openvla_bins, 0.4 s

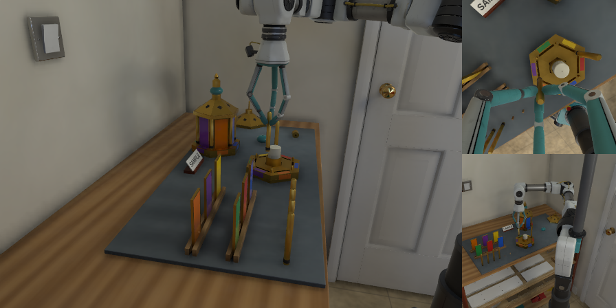R 100 -89 903, -2 93 37, 98 -6 20, 7, tips 0 -8 199, 10 6 199, -9 5 199. Base. Camera 441, 2 -92 -38

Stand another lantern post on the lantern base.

117 126 180 128 128 128 0 128 129 128 127 127 128 129 128 128 128 128 128
